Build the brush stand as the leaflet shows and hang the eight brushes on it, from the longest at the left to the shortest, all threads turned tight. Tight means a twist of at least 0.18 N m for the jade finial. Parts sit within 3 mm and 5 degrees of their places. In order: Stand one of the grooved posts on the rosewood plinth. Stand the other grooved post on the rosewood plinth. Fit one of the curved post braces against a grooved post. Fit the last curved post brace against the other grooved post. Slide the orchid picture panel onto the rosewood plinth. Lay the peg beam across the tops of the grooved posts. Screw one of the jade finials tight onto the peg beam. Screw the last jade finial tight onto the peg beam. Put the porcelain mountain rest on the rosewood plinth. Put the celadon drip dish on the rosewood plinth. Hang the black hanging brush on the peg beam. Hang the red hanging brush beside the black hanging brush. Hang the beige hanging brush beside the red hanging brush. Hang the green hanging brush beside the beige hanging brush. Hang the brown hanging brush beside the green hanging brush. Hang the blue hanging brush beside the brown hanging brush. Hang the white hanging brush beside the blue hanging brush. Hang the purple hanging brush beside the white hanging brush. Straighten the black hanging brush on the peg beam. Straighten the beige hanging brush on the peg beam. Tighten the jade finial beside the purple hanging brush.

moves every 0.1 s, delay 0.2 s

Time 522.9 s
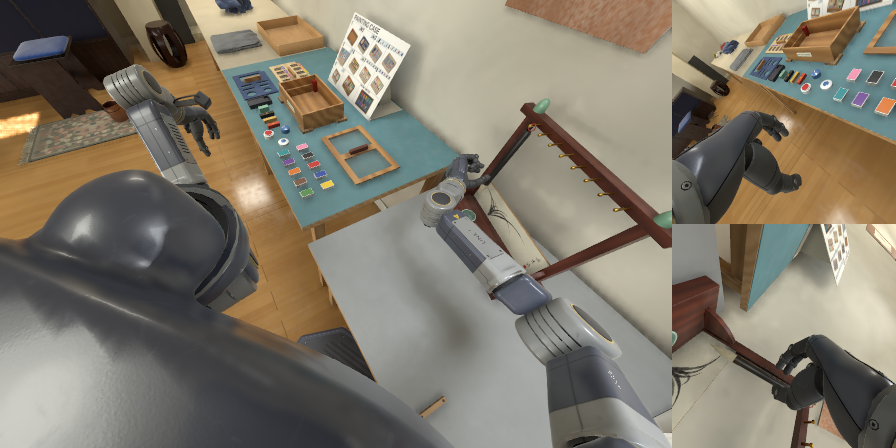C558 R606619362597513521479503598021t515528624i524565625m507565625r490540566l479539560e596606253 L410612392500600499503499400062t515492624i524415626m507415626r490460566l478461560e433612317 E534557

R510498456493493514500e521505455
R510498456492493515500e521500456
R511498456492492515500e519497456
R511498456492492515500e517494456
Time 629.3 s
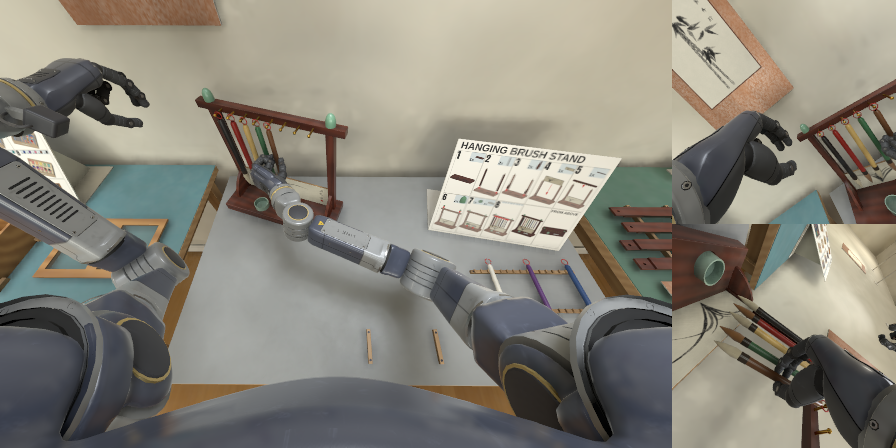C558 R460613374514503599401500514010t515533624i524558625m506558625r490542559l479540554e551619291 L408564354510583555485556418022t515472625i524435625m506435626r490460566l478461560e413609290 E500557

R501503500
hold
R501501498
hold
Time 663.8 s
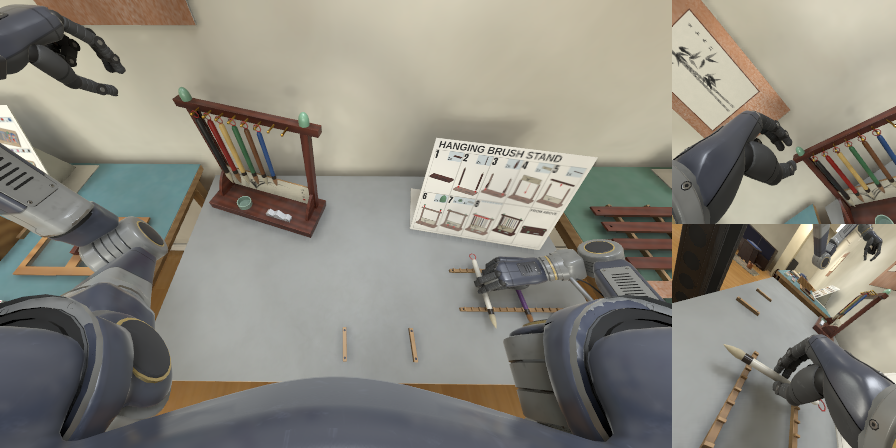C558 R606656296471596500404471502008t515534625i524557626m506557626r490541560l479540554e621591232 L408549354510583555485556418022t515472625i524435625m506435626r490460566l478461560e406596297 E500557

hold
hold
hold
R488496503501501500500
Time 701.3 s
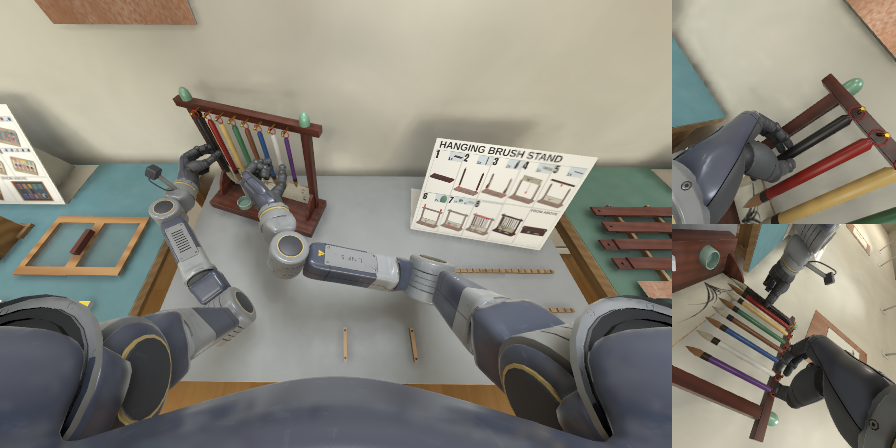C558 R467597350526500596404496526016t515531624i524563625m506563625r490540566l478539560e551621289 L410619391566503575575497434015t515469625i523439626m506439626r490458558l478459553e444630274 E500557

Lr500500502l500500502
Lt500501500l501502503
Lr501503504l501502503
Lt501499499m500500499r501502504l500500502
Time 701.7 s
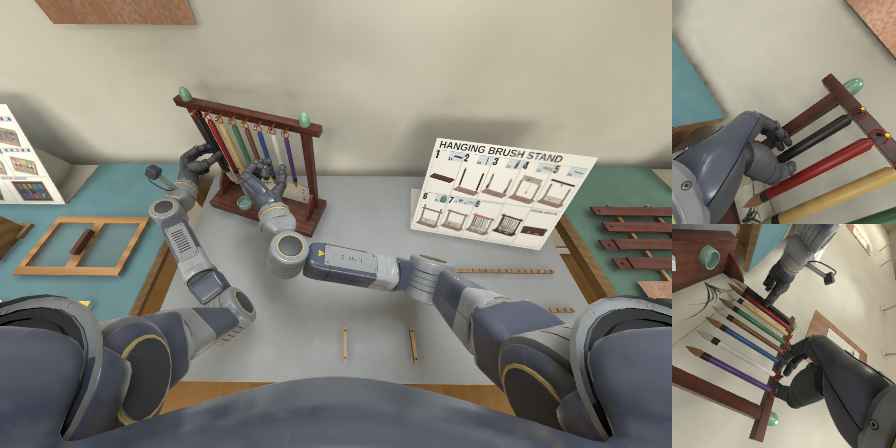C558 R467597350527500596404496526016t515531624i524563625m506563625r490540566l478539560e551621289 L410619391566503575575497434022t514472625i523435625m506435626r490458559l478459554e444630274 E500557

L500499498l500500502
L497498494r500500502
L494498490r500500502l500500502
L489499485l500500502
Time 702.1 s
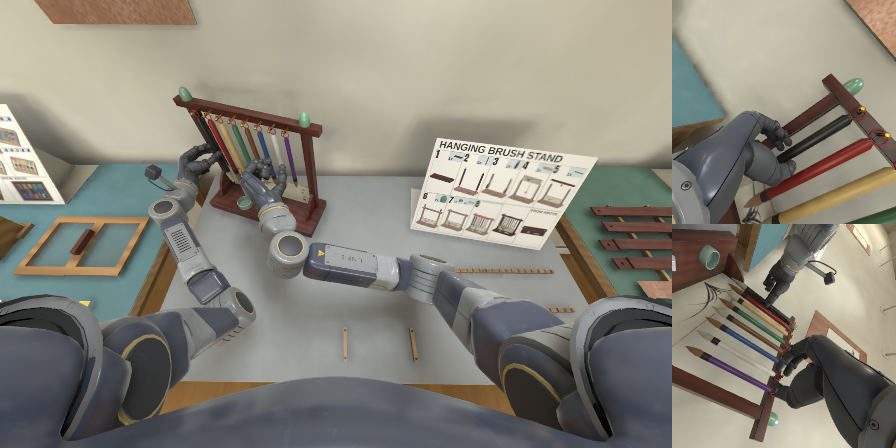C558 R467597350526500596404496526016t515531624i524563625m506563625r490540566l478539560e551621289 L410619390566503575575497434021t515471624i524435625m506435625r491460563l478460557e444630274 E500557

L485498481r499500502
L484494479r499499501
L483489478
L486481481
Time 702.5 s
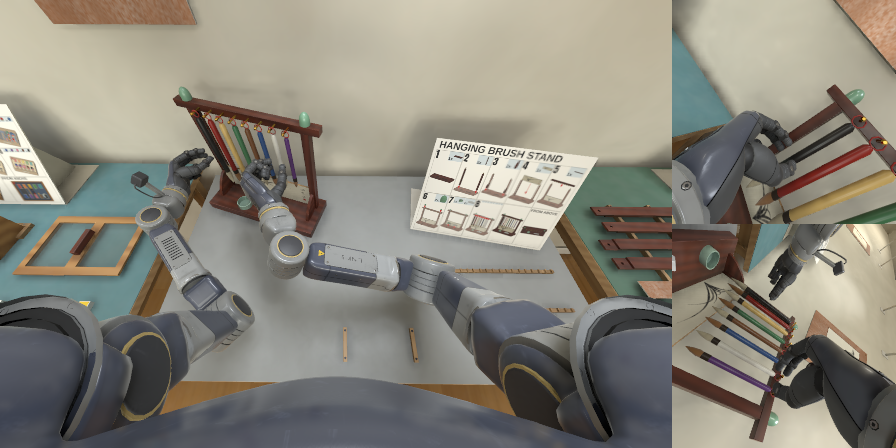C558 R467597350526500596404496526016t515531624i524563625m506563625r490540566l478539560e551621289 L404618384566503575575497434021t515471624i524435625m506435625r490460566l478461559e443631272 E500557

L490474486l501500501
L495469492
L499471496
L500481498
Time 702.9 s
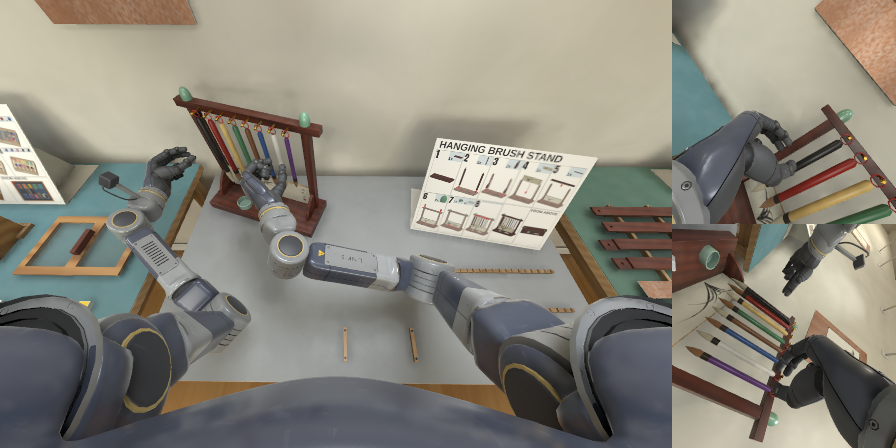C558 R467597350526500596404496526016t515531624i524563625m506563625r490540566l478539560e551621290 L398608377566503575575497434021t515471624i524435625m506435625r490460566l479461560e441631272 E500557

hold
hold
hold
B500502505
B501509518
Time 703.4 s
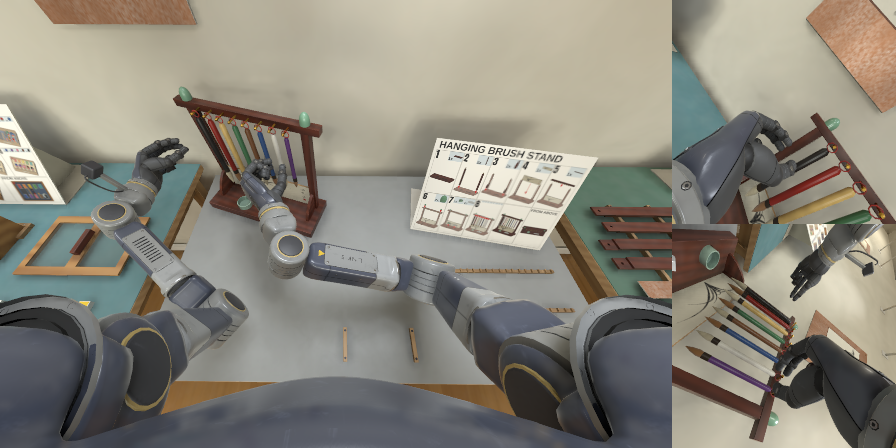C558 R467597350526500596404496526016t515531624i524563625m506563625r490540566l478539560e551621289 L398603376566503575575497434021t515471624i524435625m506435625r490459566l479461560e440630273 E500557

L500499499 B501517536
B501524550
B502527557
B502526556
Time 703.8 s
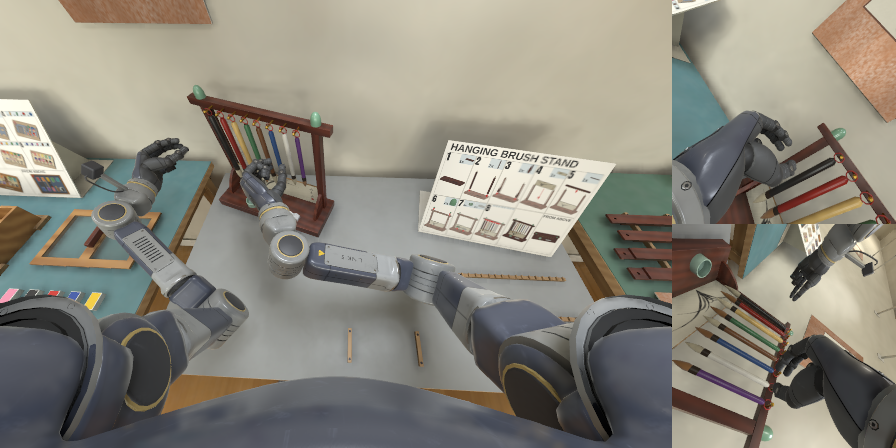C558 R466597350526500596404495526016t515531624i524563625m506563625r490540566l478539560e549621289 L397603376566503575575498434021t515471624i524435625m506435625r490459566l479461560e438630273 E500557

B501522547
B501515532
B501506514
hold
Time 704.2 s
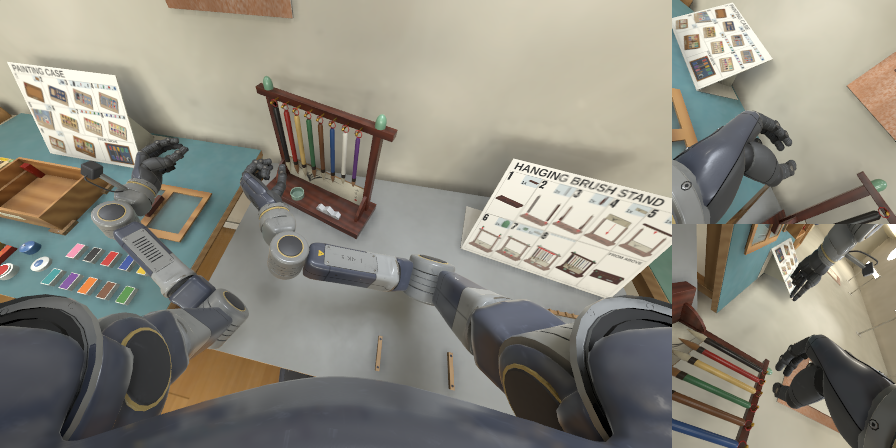C558 R467597350527500596404496527016t515531624i524563625m506563625r490540566l478539560e552621289 L398604376566503575575497434021t515471624i524435625m506435625r490459566l479461560e441630273 E500557

hold
hold
hold
hold
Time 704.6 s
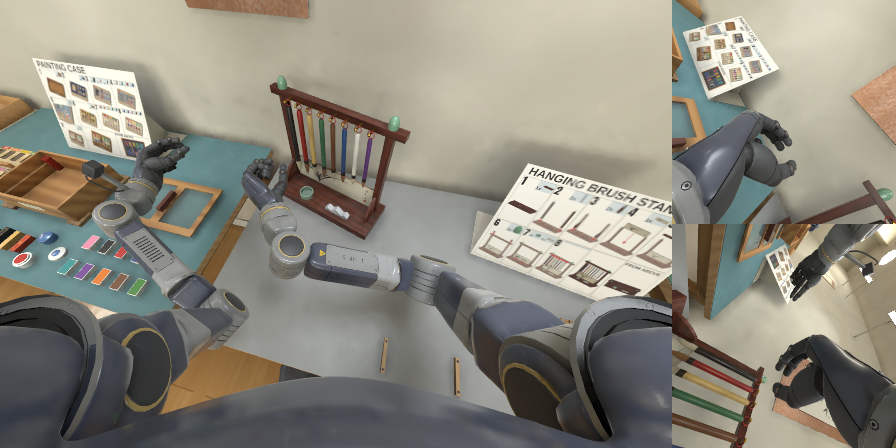C558 R467597350527500596404495527016t515531624i524563625m506563625r490540566l478539560e551621289 L398603377566503575575498434021t515471624i524435625m506435625r490459566l479461560e440630273 E500557

hold
hold
hold
R505507510500502500500t500498500i500502500m500502500 L505493491
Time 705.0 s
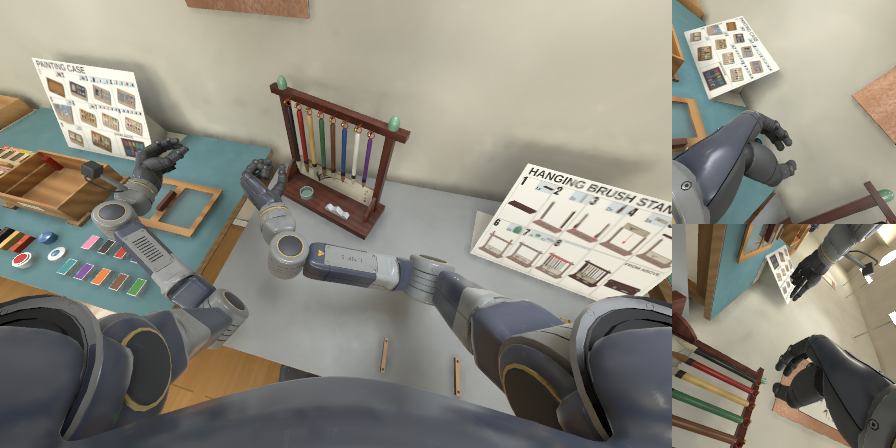C558 R467597350527500596404496526016t515531624i524563625m506563625r490540566l478539560e551621290 L398603376566503575575497434021t515471624i524435625m506435625r490459566l479461560e440630273 E500557

R508515522500504499500 L508487481
R512521531500506498500 L512483474
R514524536499507499500 L514479470
R515526539499507499500 L515478469
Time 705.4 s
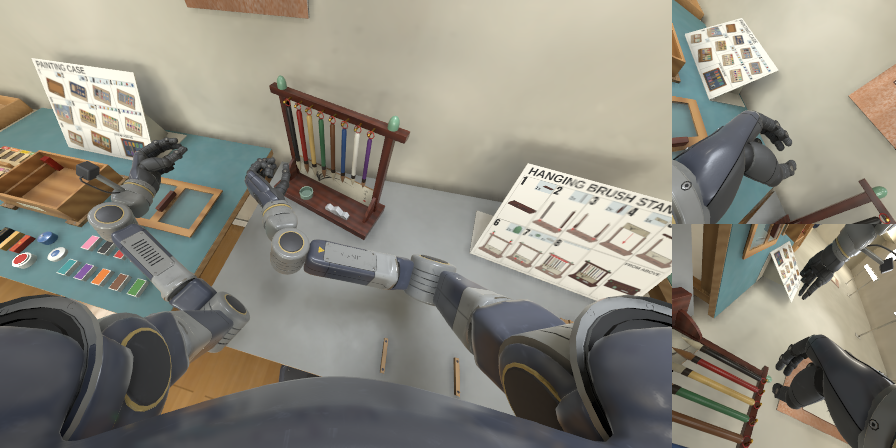C558 R468600355529500596404496529019t514530624i524565625m506564625r490540566l478539560e552621289 L399600373566503575576497434021t515471624i524435625m506435625r490459566l479461560e441631271 E500557

R515526538500507498500 L514478469
R513523532500506499500 L512481473
R510517525499505499500 L510485479
R506509514 L506491488
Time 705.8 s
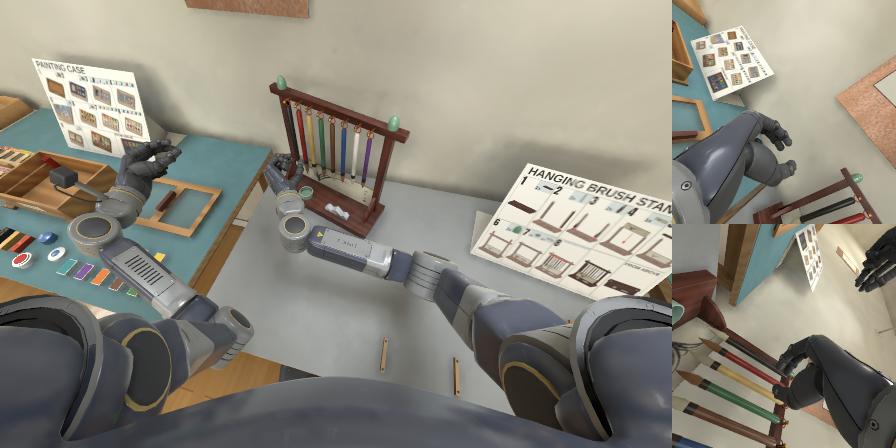C558 R476613373541499591409499541020t514529624i524565625m506565625r490540566l478539560e551619292 L405590358565503576576497435021t515471624i524435625m506435625r490459566l479461560e444634263 E500557

L503497495
hold
hold
R504499504500499500500
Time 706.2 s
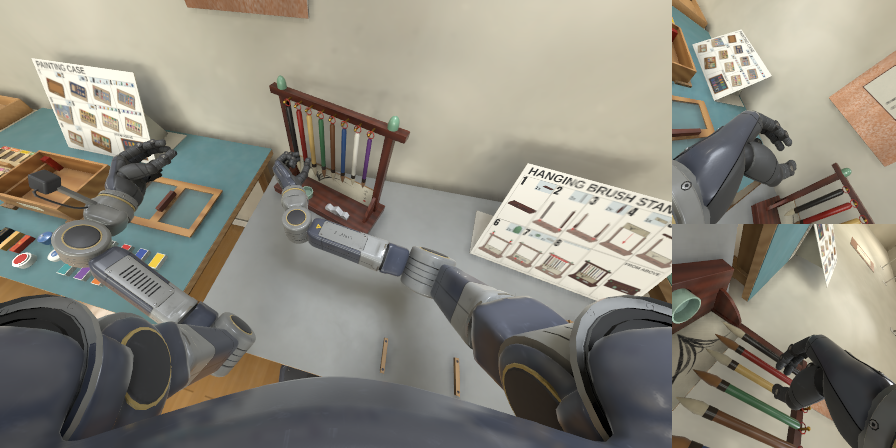C558 R478617379544500590410500544020t514529624i524565625m506565625r490540566l478539560e551618293 L407588354566503575576497435021t515471624i524435625m506435625r490459566l479461560e445634262 E500557

R507499511
R509499515500499501500
R508499515500498501500e507495506
R508499514e506494507
